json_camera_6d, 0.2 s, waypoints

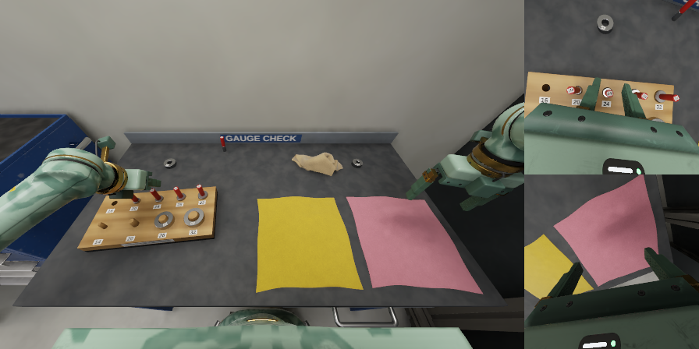R 432 61 427, 1 65 76, 97 19 -17, 110. L -336 26 519, 1 13 99, 100 0 -1, 38. Base. Head 0 50. Camera 1346, 0 -64 -77
{"right": {"position": [0.432, 0.061, 0.427], "rotation": [0.254, -0.737, 0.626, 0.967, 0.188, -0.171], "gripper": 0.110}, "left": {"position": [-0.336, 0.026, 0.519], "rotation": [0.006, -0.991, 0.131, 1.000, 0.005, -0.008], "gripper": 0.038}, "base": [0.000, 0.000, 0.000], "head": [-0.001, 0.871]}

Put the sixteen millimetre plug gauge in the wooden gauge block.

{"right": {"position": [0.432, 0.061, 0.426], "rotation": [0.242, -0.740, 0.628, 0.970, 0.185, -0.157], "gripper": 0.110}, "left": {"position": [-0.336, 0.023, 0.515], "rotation": [0.006, -0.991, 0.133, 1.000, 0.005, -0.006], "gripper": 0.038}, "base": [0.000, 0.000, 0.000], "head": [-0.015, 0.878]}
